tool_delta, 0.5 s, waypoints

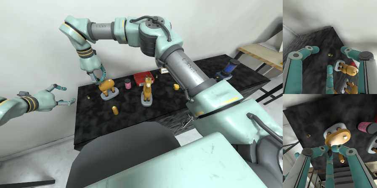R -231 364 390, 1 100 0, 92 -1 -38, 8, tips 0 -12 146, 11 6 146, -10 6 146. L -408 416 318, 10 67 73, -15 -72 68, 67, tips 0 42 147, 35 -21 146, -36 -21 146. Base. Camera 506, 0 78 63, 100 0 0

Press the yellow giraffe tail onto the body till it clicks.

R500499504500500500492t500506497i492496496m508495496 L501500500500500500501t500500500i500500500m500500500 B500500500
